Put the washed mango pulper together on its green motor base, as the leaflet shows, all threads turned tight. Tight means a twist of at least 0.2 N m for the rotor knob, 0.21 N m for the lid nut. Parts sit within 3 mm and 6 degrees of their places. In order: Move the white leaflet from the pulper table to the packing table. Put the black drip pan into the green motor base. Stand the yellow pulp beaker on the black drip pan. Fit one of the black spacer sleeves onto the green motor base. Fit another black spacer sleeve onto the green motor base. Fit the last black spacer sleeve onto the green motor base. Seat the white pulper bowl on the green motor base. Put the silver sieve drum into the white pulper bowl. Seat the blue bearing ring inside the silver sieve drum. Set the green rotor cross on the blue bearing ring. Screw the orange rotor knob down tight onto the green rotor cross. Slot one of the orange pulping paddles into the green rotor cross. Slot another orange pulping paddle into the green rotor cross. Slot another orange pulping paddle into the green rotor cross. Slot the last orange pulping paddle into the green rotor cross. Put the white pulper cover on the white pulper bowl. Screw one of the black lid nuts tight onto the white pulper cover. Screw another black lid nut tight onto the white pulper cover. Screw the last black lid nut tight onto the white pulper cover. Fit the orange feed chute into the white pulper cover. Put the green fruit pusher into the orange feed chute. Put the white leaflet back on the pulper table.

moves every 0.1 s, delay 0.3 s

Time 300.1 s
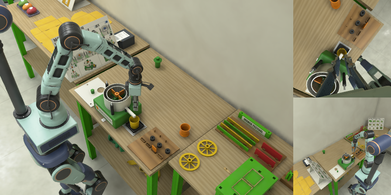C546 R491815545500600500492500400019e427688526

R531515447499529500500
R528523453499527499500
R523533460499522499500
R516538472499515499500
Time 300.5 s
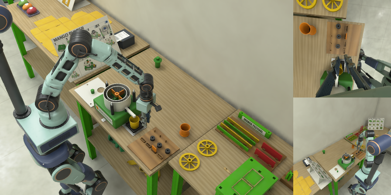C546 R505820521499600501448500415019e437693521

R509537485499509499500
R503530495
R501522499500501499500
R500512501
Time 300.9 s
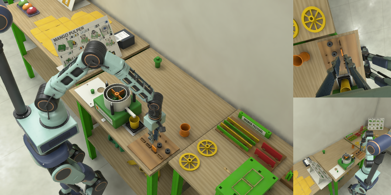C546 R514835506499600500425500434019e450703516

hold
hold
hold
R500500500
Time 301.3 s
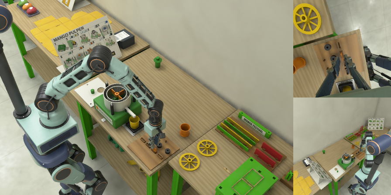C546 R514843505500600500423500436019e455709515

R500504500
R500512500500499500500
R500517500
R500519500
R500514500
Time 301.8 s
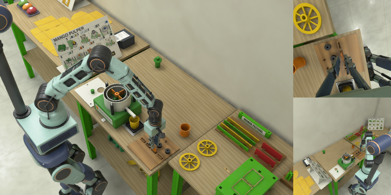C546 R514843506500600500424500435019e456709515

R500507500
hold
hold
R500499500500500500481
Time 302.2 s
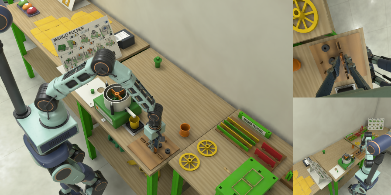C546 R514850506500600500424500435019e459713515

hold
hold
hold
hold
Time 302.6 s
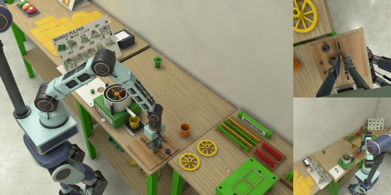C546 R514851506500600500424500435012e459713515

hold
hold
hold
R500489500
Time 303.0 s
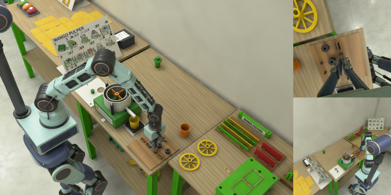C546 R515851506500600500424500435004e459713515

R499476501500499500500
R492464509500494500500
R483458519500488500500
R474460531500481500500
R467465539500475501500
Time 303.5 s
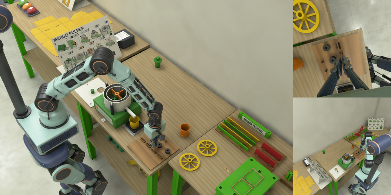C546 R514846506501600500425501434004e457710515

R464471542500472501500
R462473544500471501500
R461474545500471501500
R461474545500471501500
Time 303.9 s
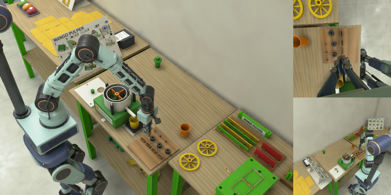C546 R504829518502600500445501417004e442696519

R461475545500471502500
R461475545500470502500
R462475545500471501500
R462474545501471501500
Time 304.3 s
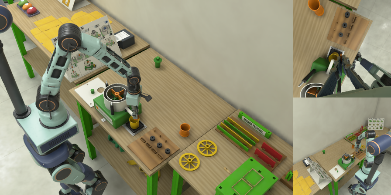C546 R487817537502600500485500401004e424686523

R461478545501471501500
R462485544500471501500
R467502538500475501500
R475519530501481501500
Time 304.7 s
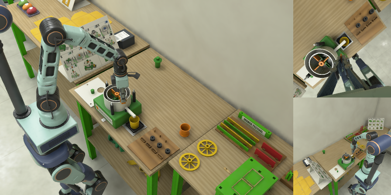C546 R470806556502600500529499404004e408681524

R486532518501489501500
R494536508501495501500
R498530502e524508507
R500520500
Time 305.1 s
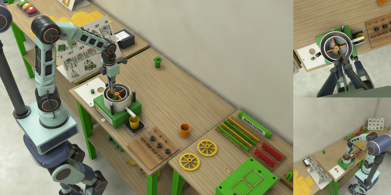C546 R456806572501600500561499421004e404680527

R500509500
hold
R500500500
hold
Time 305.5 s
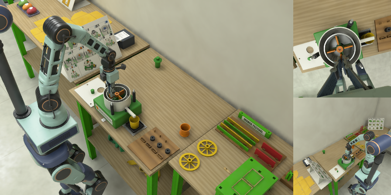C546 R454819574500600500565500424004e414683530

R500501500
R500504500
R500508499
R500509499
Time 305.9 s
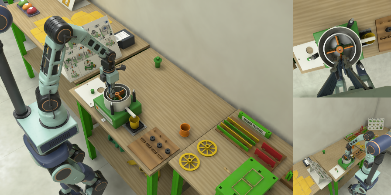C546 R454819574500600501565500424004e414684531

R500509500
R500509500
R500508500
hold
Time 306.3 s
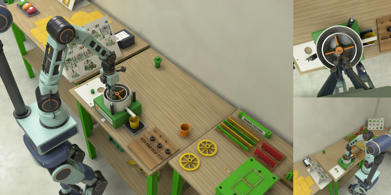C546 R454822574500600501565500424004e416684532

hold
R500502500499500500510
R500502500499500500509
hold
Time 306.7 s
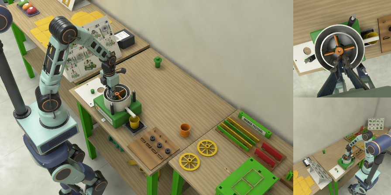C546 R454825574500600501565500424004e419685533

hold
R500497500
R500488500
R499477501
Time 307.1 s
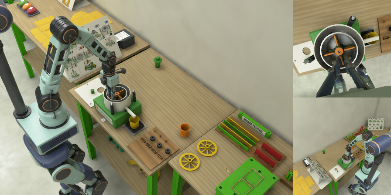C546 R454825574500600500565500424015e419686534

R497463503
R494454508
R485460518
R476476529500499501527
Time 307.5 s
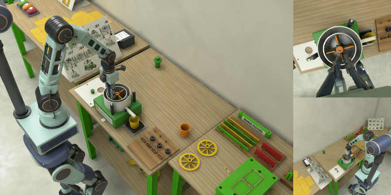C546 R454818574501600500565499424015e415684531

R468498539500498501500
R464515544
R463526545500499500500
R464532544500498500500
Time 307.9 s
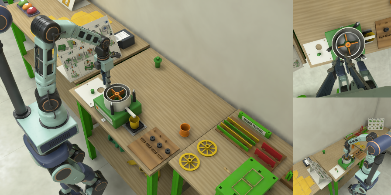C546 R446804583501600500566500424022e403680528

R465537541
R468541538
R472546533501499500500
R477549527
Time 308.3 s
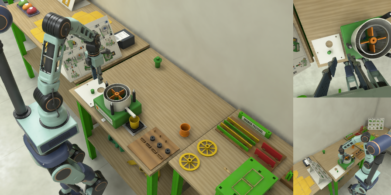C546 R430816602501600499567499426042e410684540

R486545517
R493538508
R498528503
R500519501
